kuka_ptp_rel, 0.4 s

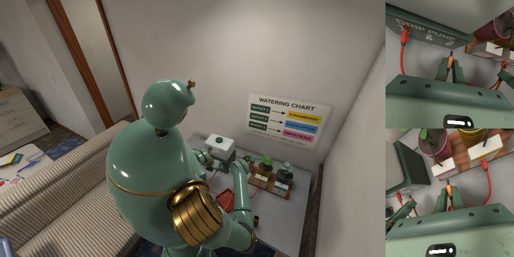R joints 28 5 -57 95 43 -88 -118, 419 69 123, 36 36 -86, 44 -88 -19, 14. L joints 0 33 -44 125 24 -102 -61, 340 197 99, 53 13 -84, 52 -83 20, 13. Torso joints 470. Base. Camera -26 -455 954, 27 77 -58, 91 -39 -9

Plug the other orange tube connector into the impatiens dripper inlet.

R: PTP_REL {A1 0.97, A2 -1.80, A3 -2.33, A4 -13.55, A5 -1.77, A6 15.88, A7 -12.55}
R: GRIP(0.0)
L: PTP_REL {A1 1.18, A2 0.75, A3 -1.29, A4 -6.02, A5 -2.04, A6 7.29, A7 -0.64}
L: GRIP(0.0)
